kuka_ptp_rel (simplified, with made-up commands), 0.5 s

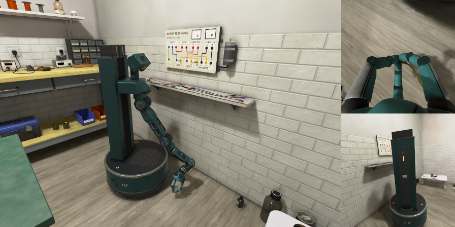R joints 5 26 30 -53 -102 -46, 355 -168 83, -29 -37 -88, 54 70 -47, 3, tips 0 -6 148, 10 6 150, -10 6 150. Torso joints 84. Base. Camera 518 -1186 1133, -17 91 -37, 98 19 1

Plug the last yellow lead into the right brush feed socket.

PTP_REL {A1 -0.10, A2 0.10, A3 -0.33, A4 0.11, A5 0.07, A6 0.25}
GRIP(0.0)
SET_torso({t1 -48.7})
